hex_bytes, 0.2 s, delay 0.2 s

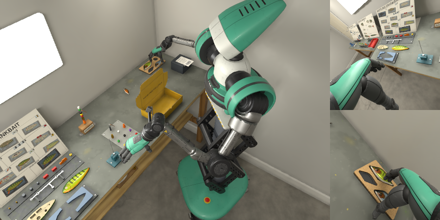R -102 1172 1605, 0 100 -1, -95 0 31, 86, tips 15 -5 124, 24 94 125, 6 97 125, -10 40 66, -21 39 60. L -158 949 632, 0 100 0, 97 0 23, 96, tips 15 12 123, 21 -106 124, 4 -106 125, -13 -107 122, -28 -104 102. Base. Camera 1230, -3 73 68, 100 4 0

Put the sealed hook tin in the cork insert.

A578218008028004F06498048417FB8007D28058007AD803800800800800800800800800800800800800000800800800800800800800800800800800800800800800800800800
